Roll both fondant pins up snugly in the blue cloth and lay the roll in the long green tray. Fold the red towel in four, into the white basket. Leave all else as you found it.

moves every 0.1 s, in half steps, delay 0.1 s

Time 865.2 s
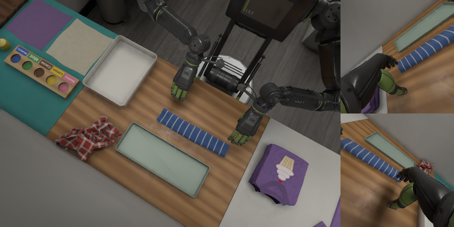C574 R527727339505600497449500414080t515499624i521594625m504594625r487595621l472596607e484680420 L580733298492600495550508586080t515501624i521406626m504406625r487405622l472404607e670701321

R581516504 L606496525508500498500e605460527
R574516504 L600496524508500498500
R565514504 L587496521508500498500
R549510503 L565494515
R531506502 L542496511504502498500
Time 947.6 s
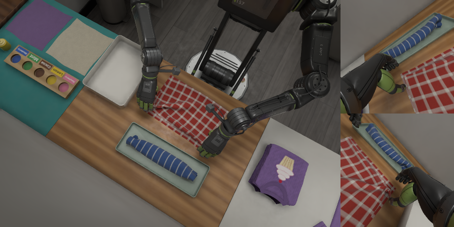C574 R488732330507600503470505405060t515509625i521584625m504584625r488585622l472587609e477668426 L545733284494599516556491582061t515491624i521415625m504416625r488415622l473413609e633680325

hold
R502494501500502500500
hold
hold
Rt500505500i500494500m500494500r500494500l500495500
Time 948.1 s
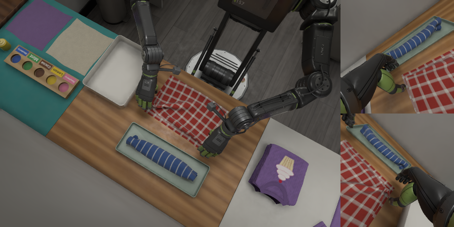C574 R488731330508600503466505406060t515509625i521584625m504584625r488585622l472587609e477668426 L544732284494599516556491582061t515491624i521415625m504416625r488415622l473413609e633680325

Rt500511500i500488500m500488500r500488500l500488500
Rt500511500i500488500m500488500r500488500
Rt500511500i500490500m500489500r500489500l500490500
Rt500503500m500495500r500495500l500496500
Rt500503500i500497500m500497500r500496500l500496500
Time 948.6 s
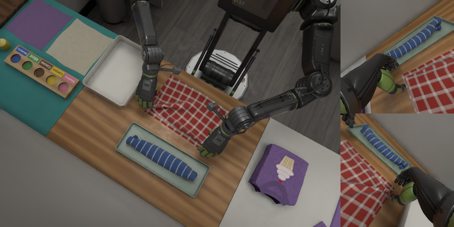C574 R489731330508600503467505406034t515522625i521570625m504570626r488571622l472573609e477668426 L544732284494599516557491582061t515491624i521415625m504416625r488415622l473413609e633680325

Rt500503499m500498499
Rt501513497i500493499m500496499
Rt500505499i500498500m500498500
R501500503500502500500t501511497i500494498m500497499
R501502503500504500500t500495502i500504501m500502501
R500508507499510502500
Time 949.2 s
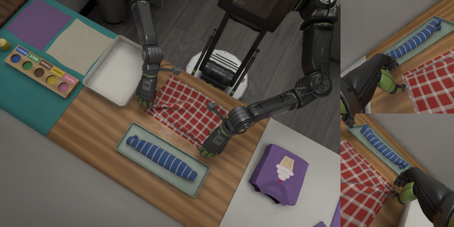C574 R488731330508600503466505406020t515531623i521565625m504566625r488569622l472571609e477668426 L544732284494599516557491582061t515491624i521415625m504416625r488415622l473413609e633680325

R499514509498518503500t499493502
R498518511498524503500i500501500m500501500
R496522511498526503500
R496524511496526502500
R497524512497526501500e503506490
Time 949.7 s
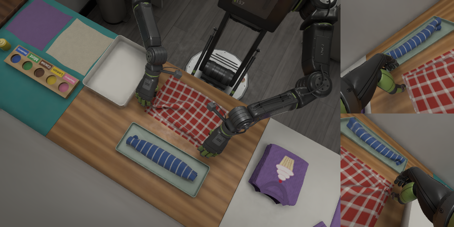C574 R487735331506600500451503413027t515526624i521568626m504568625r488569622l472571609e477670426 L544732284494599516557491582061t515491624i521415625m504416625r488415622l473413609e633680325

R497522512499526502500e504506489 Le497496501
R497522510498526503500
R498526508498520503500
R500532507499514502500
R500530504
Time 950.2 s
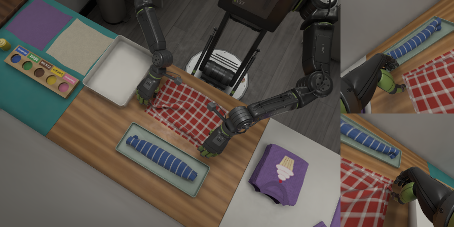C574 R486742334504600496432500426028t515526624i521568625m504568625r488569622l472571609e478672425 L545732284494599516556491582061t515491624i521415625m504416625r488415622l473413609e633679325

R501532503
R501526503
R502516501
R502506501
hold
